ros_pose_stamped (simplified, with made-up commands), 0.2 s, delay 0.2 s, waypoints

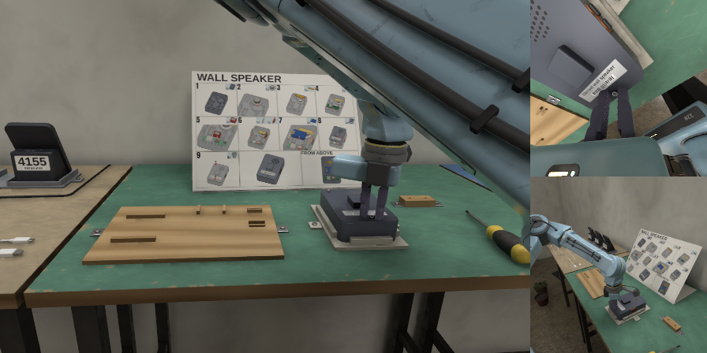R 506 -100 861, 0 -1 -100, -74 -67 1, 13. Base. Camera 79 264 1091, 89 -34 -31, -35 -94 3
pose: {position: {x: 0.5061, y: -0.1005, z: 0.8608}, orientation: {x: 0.914, y: -0.406, z: 0.001, w: 0.003}}
gripper: {position: 0.0129}
base: {forward: 0.0000, left: 0.0000, turn_left: 0.000}

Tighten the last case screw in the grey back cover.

pose: {position: {x: 0.5104, y: -0.1036, z: 0.8604}, orientation: {x: 0.999, y: 0.048, z: -0.002, w: 0.004}}
base: {forward: -0.0002, left: 0.0001, turn_left: 0.000}
